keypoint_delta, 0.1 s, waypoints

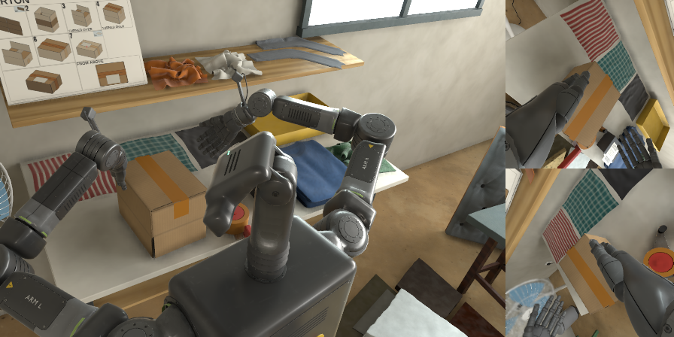R -99 667 1020, -86 28 -42, -6 77 64, 29, tips 55 104 74, 27 143 97, 5 154 102, -18 145 98, -40 123 85. L -225 675 923, 62 30 72, 61 -76 -21, 29, tips 55 -104 74, 27 -145 95, 4 -151 106, -18 -148 94, -40 -124 84. Base. Camera 1805, 6 60 80, 99 -10 0

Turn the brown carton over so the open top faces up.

R503501502500503503501496497t500500500i501500500m500500500r500500500l500500500 L503500502498504501503497500t500500500i500500500m500498497r500500500l500500500
